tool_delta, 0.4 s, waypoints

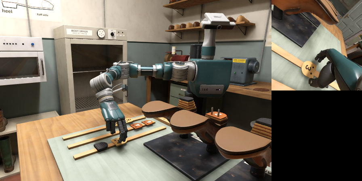R -71 336 639, 0 100 -1, 57 -1 -82, 63, tips 15 8 124, 24 85 125, 6 86 125, -10 40 66, -21 39 59. Base. Camera 1208, 0 23 97, 100 -1 0

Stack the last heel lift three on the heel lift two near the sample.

R499498524500500500501t500500500i500500500m500500500r500500500l500500500 B500500500
